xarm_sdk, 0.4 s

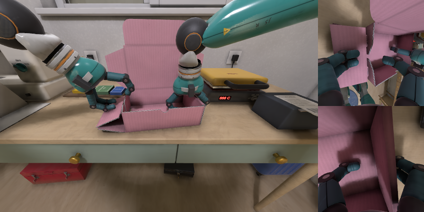R 522 -100 766, 21 -11 -97, 1 -99 12, 46, tips 0 -32 129, 12 31 131, -12 31 131. L 490 117 829, 36 -51 -78, 5 -82 57, 48, tips 0 32 130, 12 -31 131, -12 -34 132. Base. Head 0 31. Camera 191 0 988, 85 0 -52, 0 -100 0
right.set_servo_cartesian([521.5, -99.5, 766.2, 173.2, -12.2, 1.8])
right.set_gripper_position(308)
right.move_thumb(0.0, -31.7, 129.2)
right.move_index(11.5, 31.2, 131.2)
right.move_middle(-11.5, 30.7, 130.8)
left.set_servo_cartesian([489.9, 116.8, 829.0, 143.9, -16.1, 14.5])
left.set_gripper_position(322)
left.move_thumb(0.0, 32.3, 129.6)
left.move_index(11.5, -30.9, 130.7)
left.move_middle(-11.5, -34.4, 132.1)
base.move(0.0, 0.0, 0.0)
head.move(0.1, 31.4)

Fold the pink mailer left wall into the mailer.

right.set_servo_cartesian([520.2, -100.7, 753.1, 171.6, -11.8, 2.0])
right.set_gripper_position(370)
right.move_thumb(0.0, -42.2, 135.2)
right.move_index(11.5, 31.3, 131.1)
right.move_middle(-11.5, 28.6, 130.4)
left.set_servo_cartesian([492.0, 120.4, 841.8, 145.6, -16.0, 14.1])
left.move_thumb(0.0, 32.2, 129.6)
left.move_index(11.5, -30.6, 130.2)
left.move_middle(-11.5, -33.3, 132.1)
